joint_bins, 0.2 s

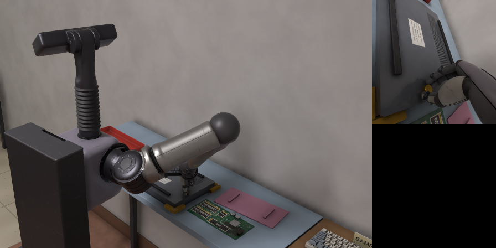R joints 127 38 25 130 29 26 -87, 418 -74 43, -1 -1 -100, 83 56 -1, 13, tips 12 26 105, 20 53 105, 5 52 106, -9 34 55. Torso joints 745. Base. Camera -711 -957 991, 71 56 -43, 63 -78 3

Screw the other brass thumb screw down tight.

122 128 138 133 134 156 146 0 128 126 128 128 126 128 128 130 128 128 128 128 128 128 128 128
